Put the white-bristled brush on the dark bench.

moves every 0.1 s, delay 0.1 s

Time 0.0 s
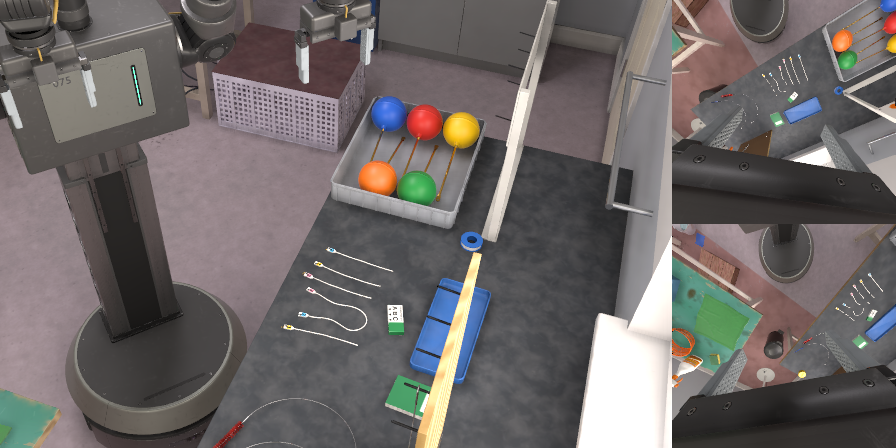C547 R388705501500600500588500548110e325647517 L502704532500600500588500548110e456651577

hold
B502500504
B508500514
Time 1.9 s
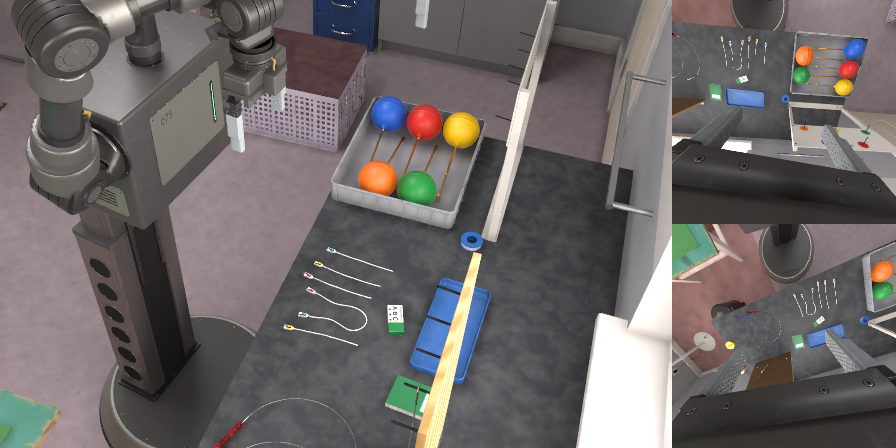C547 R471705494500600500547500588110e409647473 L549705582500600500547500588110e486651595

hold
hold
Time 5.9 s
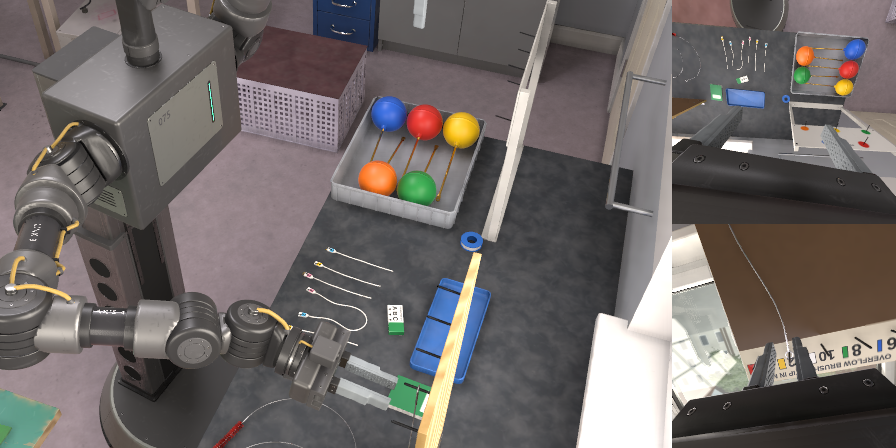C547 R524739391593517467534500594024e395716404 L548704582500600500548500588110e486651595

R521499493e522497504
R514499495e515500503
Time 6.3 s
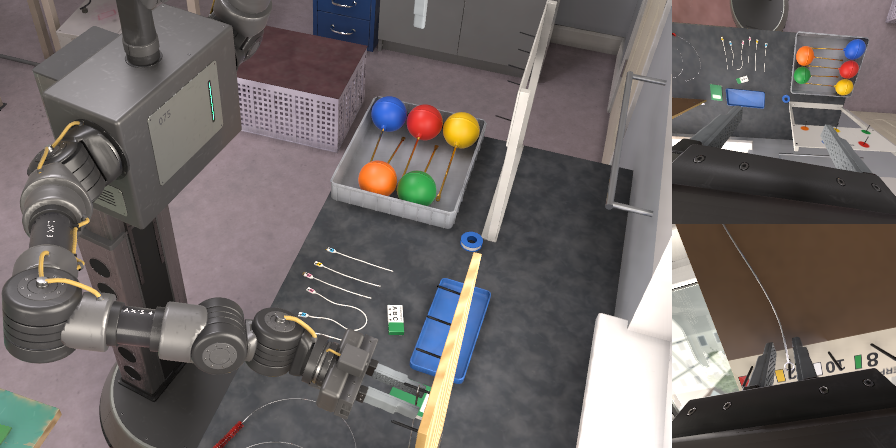C547 R532739388593516467534500594024e405714406 L548704582500600500548500588110e486651594

hold
R500500500500500500476
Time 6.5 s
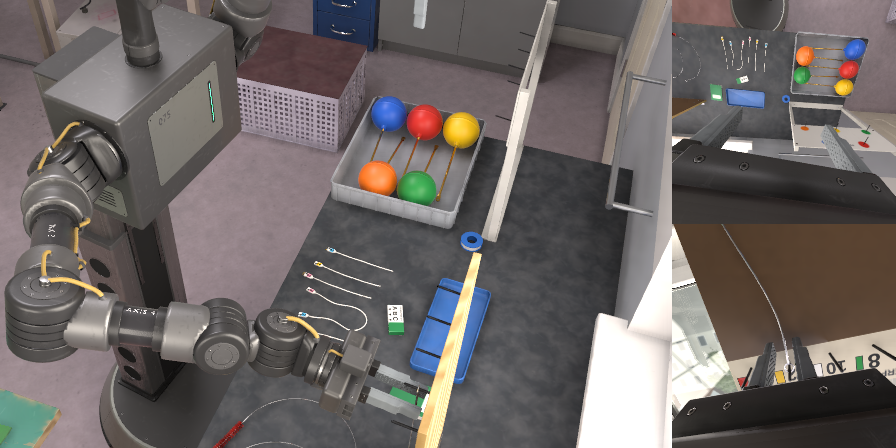C547 R533739388593516467534500594024e406714406 L548704582500600500548500588110e486651595

hold
hold
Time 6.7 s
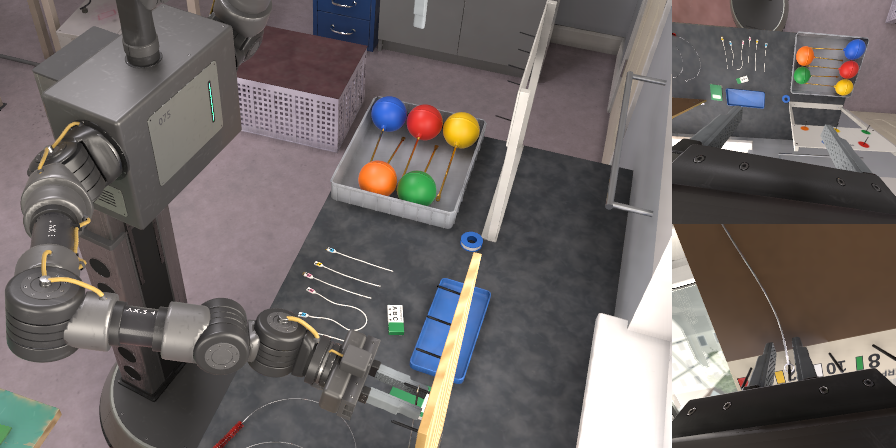C547 R533739388593516467534500594023e406714406 L548704582500600500548500588110e486651595

hold
hold
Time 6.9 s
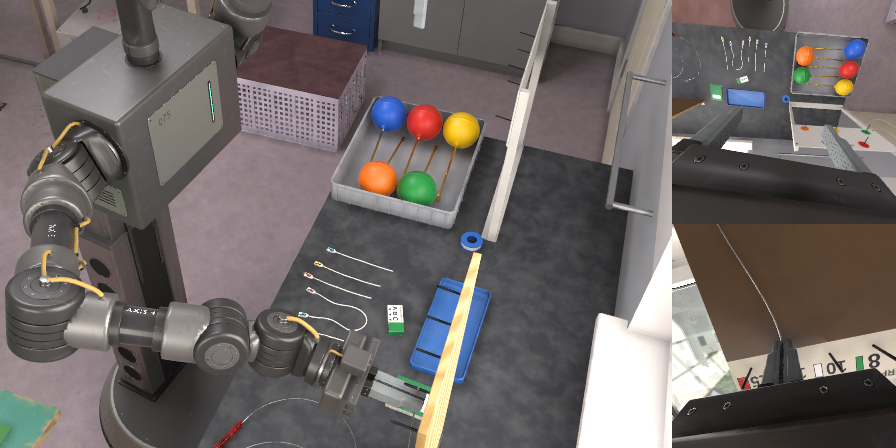C547 R533739388593516467534500594002e406714406 L548704582500600500548500588110e486651595

hold
R499499500
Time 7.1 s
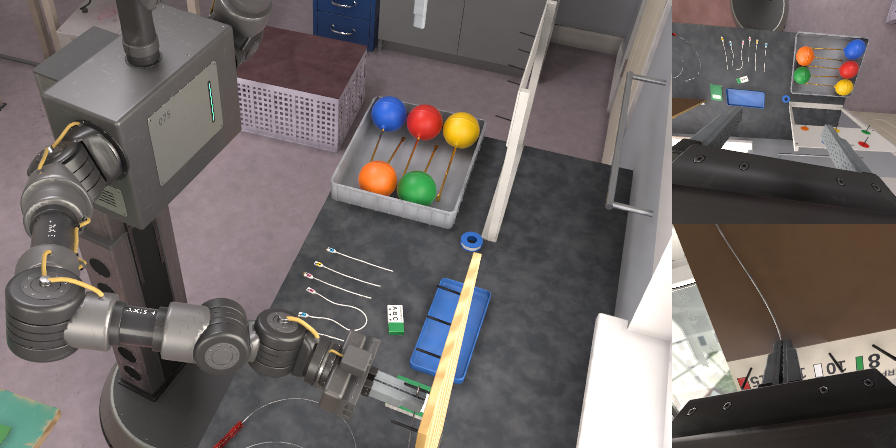C547 R533739388593516467534500594001e406714406 L548704582500600500548500588110e486651595

R497498501
R494497502
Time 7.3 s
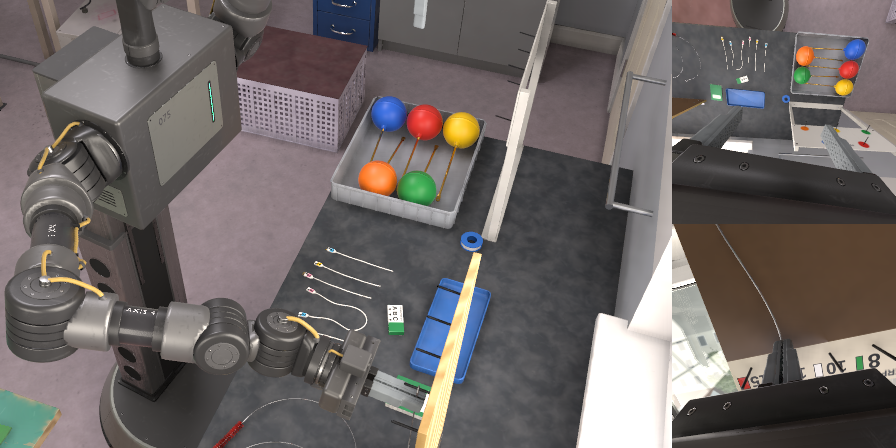C547 R533739388593517467534500594001e406714406 L548704582500600500548500588110e486651595

R490496504
R486496505
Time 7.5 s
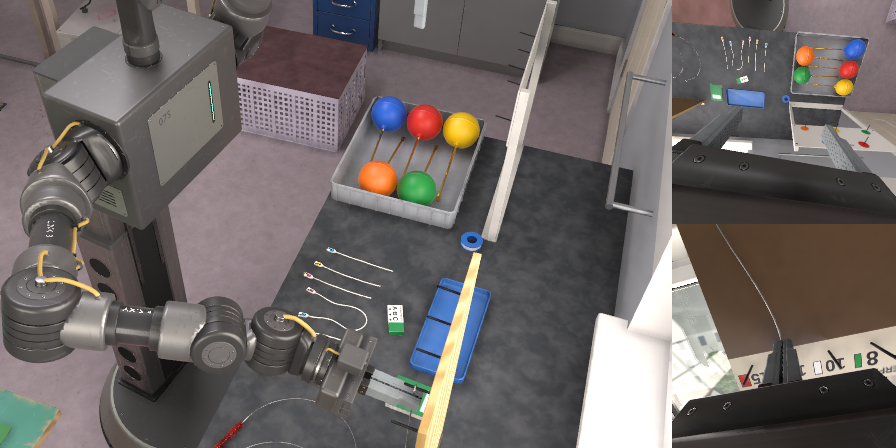C547 R531738388593517467534500594001e404714406 L548704582500600500548500588110e486651595

R482496506
R480497507
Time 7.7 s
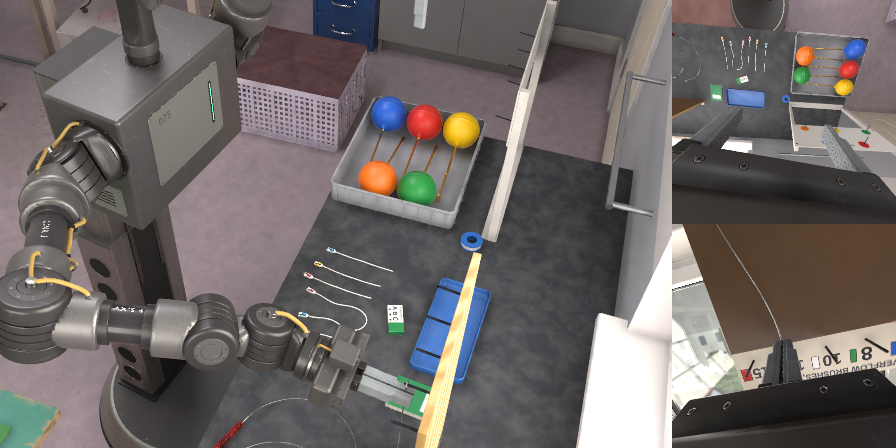C547 R528737389593517467534500594001e402714405 L548704582500600500548500588110e486651595

R481498506
R485499505
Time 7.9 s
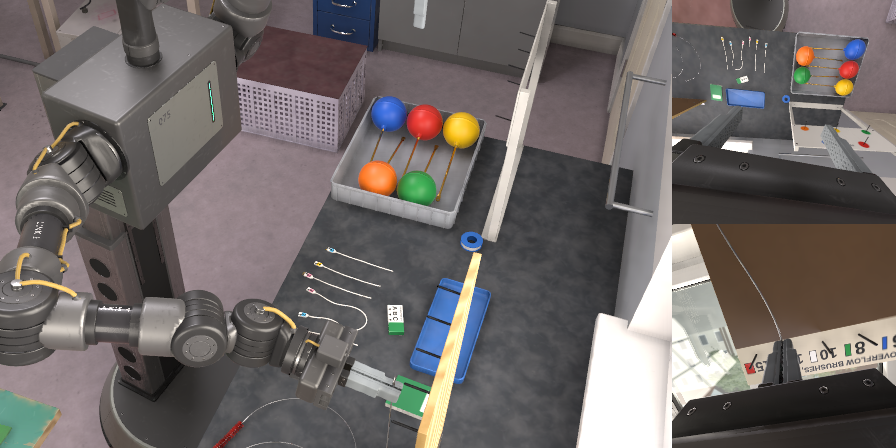C547 R524737391593516467534500594001e398714405 L548704582500600500548500588110e486651595

R492499503
hold
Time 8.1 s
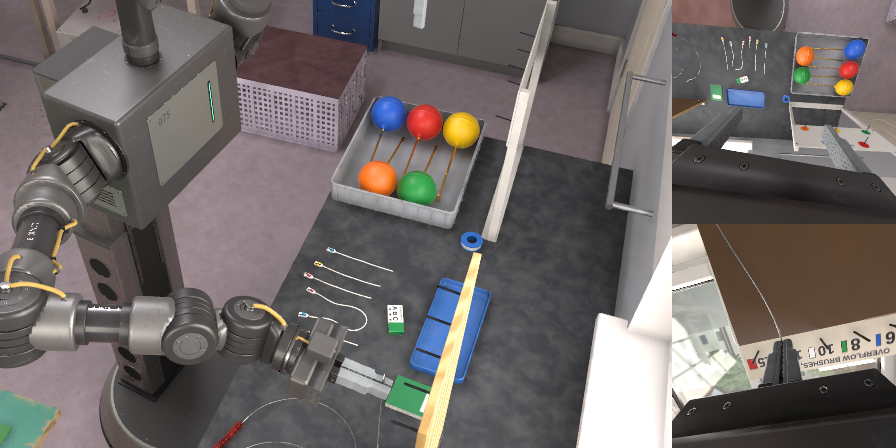C547 R521737392593516467534500594001e394715404 L548704582500600500548500588110e486651595

hold
hold
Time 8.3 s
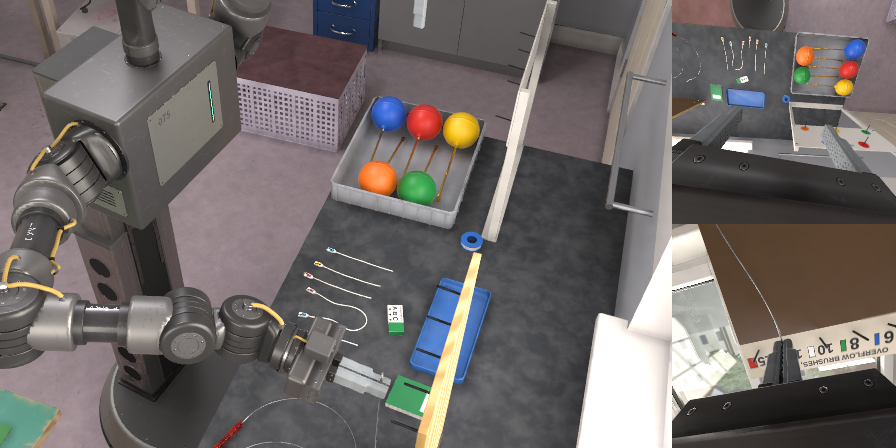C547 R521737392593516467534500594001e394715404 L548704582500600500548500588110e486651595

hold
hold
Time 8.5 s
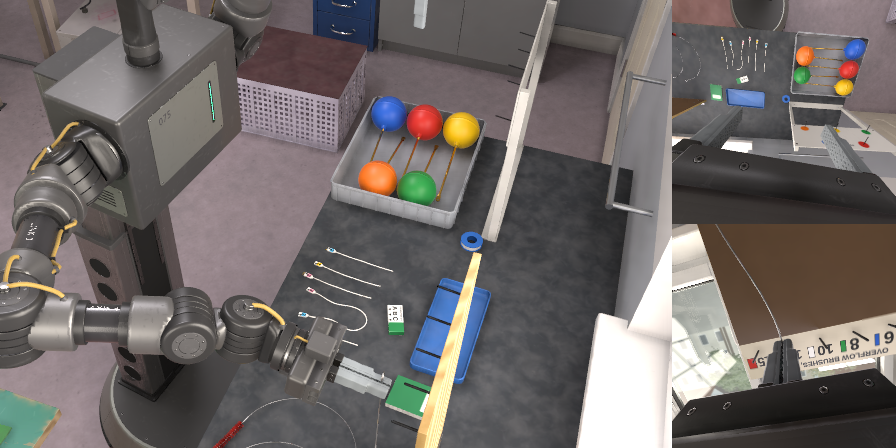C547 R521737392593516467534500594001e394715404 L548704582500600500548500588110e486651595

hold
hold
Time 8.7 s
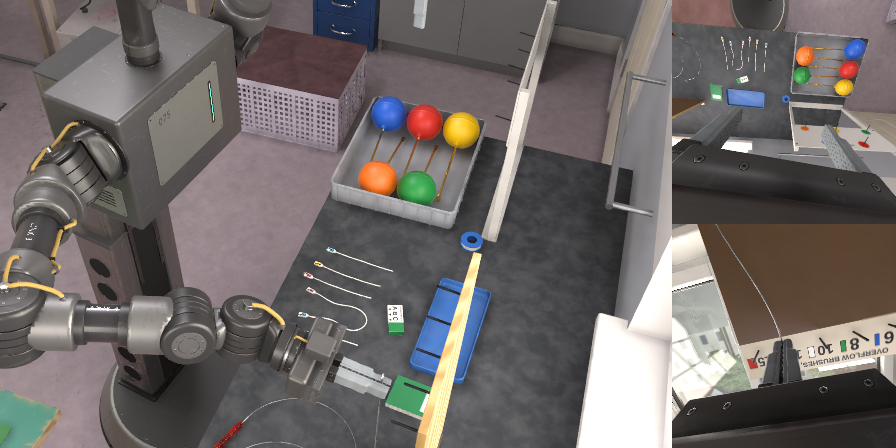C547 R521737392593516467534500594001e394715404 L548704582500600500548500588110e486651595

hold
hold
